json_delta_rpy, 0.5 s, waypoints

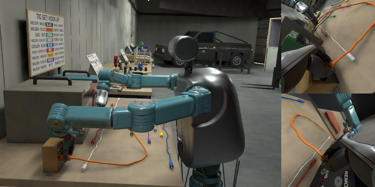R 561 70 923, 23 1 -97, -6 100 0, 16, tips 15 29 124, 25 60 125, 7 60 125. L 630 353 851, 12 1 -99, -3 100 1, 16, tips 18 -31 124, 23 -62 126, 7 -62 125. Base. Camera 309 1338 1324, 4 -98 -21, -100 -4 3

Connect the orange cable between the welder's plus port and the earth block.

{"right": {"position": {"x": 1.2, "y": -0.1, "z": -3.7}, "grip": 0.01, "thumb": {"thumb_x": 3.3, "thumb_y": 26.9, "thumb_z": -10.0}, "index": {"index_x": -2.4, "index_y": -11.3, "index_z": -4.1}, "middle": {"middle_x": -1.2, "middle_y": -12.2, "middle_z": -5.3}}, "left": {"position": {"x": -2.9, "y": -1.7, "z": 0.6}, "rotation": {"roll": -0.1, "pitch": -0.2, "yaw": 0.3}, "grip": 0.01, "thumb": {"thumb_x": 1.2, "thumb_y": -29.8, "thumb_z": -12.5}, "index": {"index_x": -2.1, "index_y": 16.3, "index_z": -6.1}, "middle": {"middle_x": -1.5, "middle_y": 14.1, "middle_z": -6.4}}, "base": {"forward": 0.1, "left": 0.0, "turn_left": 0.0}}
